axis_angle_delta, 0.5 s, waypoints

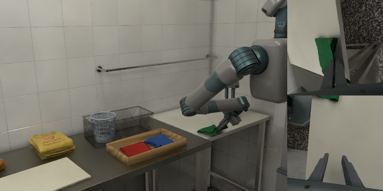R 629 -330 142, -4 0 -100, 100 7 -4, 40. L 462 -47 52, 63 4 -78, -77 -5 -63, 3. Base. Camera -767 1295 710, 83 -51 -24, -53 -85 -2

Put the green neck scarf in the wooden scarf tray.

right position: 0.0 0.0 0.0; rotation: 0.44 0.89 -0.11 0.1
left position: 5.3 3.7 12.0; rotation: -0.05 1.00 0.02 8.3; gripper: 0.0
base: 0.0 0.0 0.0
